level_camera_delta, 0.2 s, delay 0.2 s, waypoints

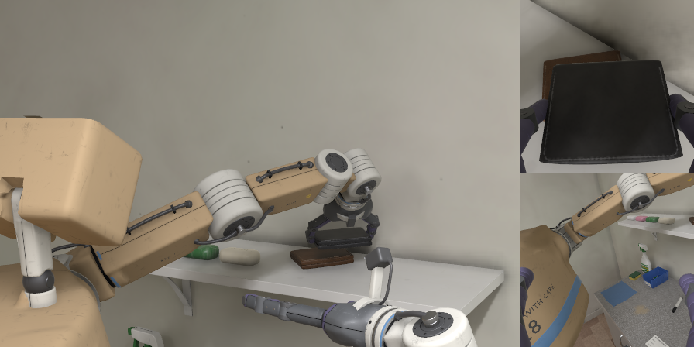R 34 354 984, -52 7 85, 83 28 48, 126, tips 0 -74 146, 0 74 147. L 133 460 1671, -9 68 73, 99 1 11, 101, tips 0 61 147, 0 -57 147. Camera 525, -1 19 98, 100 6 0

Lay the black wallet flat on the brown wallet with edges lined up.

R500500500500500500500 L470514537501493500485t500481501i500529499
